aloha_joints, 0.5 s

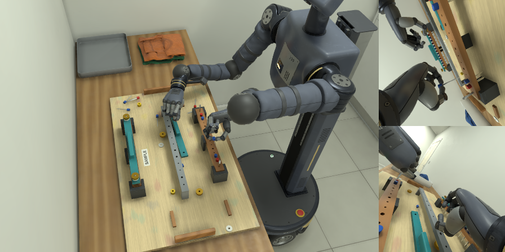R joints 21 14 -18 99 75 -58 -47, 543 -5 122, 22 60 -77, 34 69 63, 9, tips 17 30 106, 18 64 108, 7 43 74, -10 40 66, -21 39 59. L joints 99 10 -131 133 33 -115 66, 435 145 151, 48 80 -36, -82 55 14, 1, tips 17 -35 106, 19 -55 108, 7 -45 63, -10 -43 56, -22 -42 51. Torso joints 688. Base. Camera 721 911 1143, -16 -65 -75, -97 23 1
[1.736, 0.170, -2.278, 2.322, 0.577, -2.015, 1.148, 0.01, 0.017, -0.035, 0.106, 0.019, -0.055, 0.108, 0.007, -0.045, 0.063, -0.010, -0.043, 0.056, -0.022, -0.042, 0.051, 0.371, 0.238, -0.312, 1.724, 1.308, -1.019, -0.818, 0.09, 0.017, 0.030, 0.106, 0.018, 0.064, 0.108, 0.007, 0.043, 0.074, -0.010, 0.040, 0.066, -0.021, 0.039, 0.059, 0.688, 0.000, 0.000, 0.000]

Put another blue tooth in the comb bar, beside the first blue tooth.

[1.716, 0.158, -2.312, 2.314, 0.567, -2.008, 1.186, 0.00, 0.019, -0.039, 0.104, 0.019, -0.051, 0.105, 0.007, -0.046, 0.063, -0.010, -0.042, 0.056, -0.021, -0.042, 0.051, 0.374, 0.237, -0.313, 1.725, 1.305, -1.020, -0.812, 0.09, 0.017, 0.030, 0.106, 0.018, 0.064, 0.108, 0.007, 0.043, 0.074, -0.010, 0.040, 0.066, -0.021, 0.039, 0.059, 0.686, 0.000, 0.000, 0.000]
